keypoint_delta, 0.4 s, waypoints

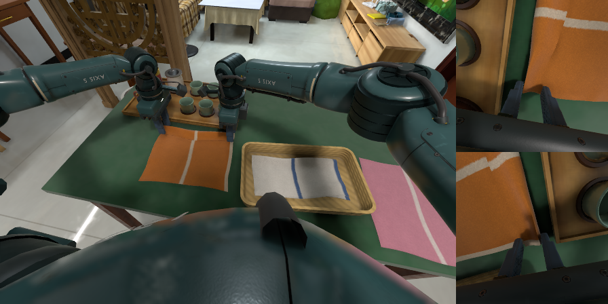R 11 430 410, 1 100 -1, 19 1 98, 30. L -210 430 444, 0 100 -1, -20 -1 -98, 30. Base. Head 12 52. Camera 456, 0 79 62, 100 0 0

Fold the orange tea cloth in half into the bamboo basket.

R501488498498501504498499504 L500486502500500500500500500 B500500500 E499500
